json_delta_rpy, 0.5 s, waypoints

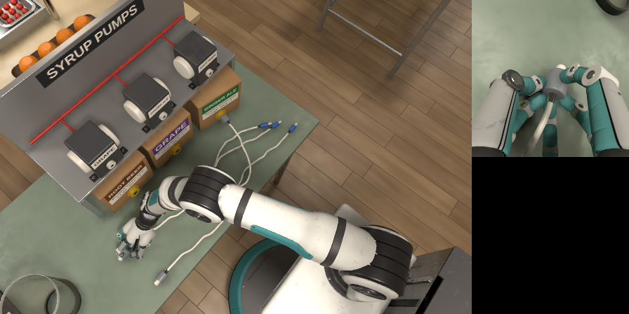R 595 319 32, 6 60 -80, 93 -33 -18, 22, tips 0 -21 147, 31 -9 148, 10 19 146, -8 11 143, -13 -4 143. Base. Camera 244 256 1321, 21 -31 -93, -77 -64 4

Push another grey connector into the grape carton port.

{"arm": {"position": {"x": -0.1, "y": -2.8, "z": 37.8}, "rotation": {"roll": 0.0, "pitch": 0.0, "yaw": -0.5}, "grip": 0.04, "thumb": {"thumb_x": 0.0, "thumb_y": 5.4, "thumb_z": -2.4}, "index": {"index_x": -8.3, "index_y": 1.3, "index_z": -2.9}, "middle": {"middle_x": -0.3, "middle_y": -8.4, "middle_z": -3.1}, "ring": {"ring_x": 0.4, "ring_y": 0.4, "ring_z": 0.6}, "little": {"little_x": -0.9, "little_y": -0.4, "little_z": 0.1}}, "base": {"forward": 0.1, "left": -0.1, "turn_left": 0.0}}
